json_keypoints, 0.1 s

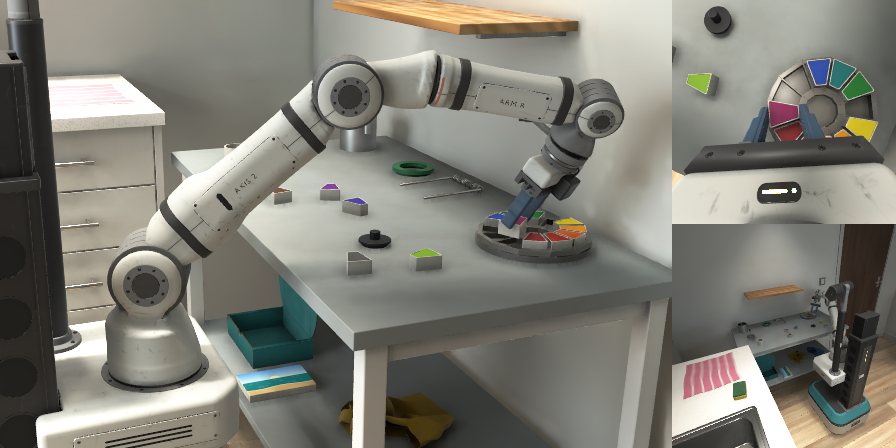R 640 -113 66, -22 46 -86, 90 43 0, 43. Base. Camera -192 -1280 498, 38 87 -31, 92 -40 1
{"arm": {"points": [666.6, -168.4, 168.9, 611.5, -126.9, 65.8, 668.3, -99.7, 65.6]}, "base": [0.0, 0.0, 0.000]}

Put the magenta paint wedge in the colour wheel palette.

{"arm": {"points": [666.6, -167.4, 167.2, 614.3, -125.6, 63.6, 665.8, -100.9, 63.3]}, "base": [-0.2, 0.0, 0.000]}
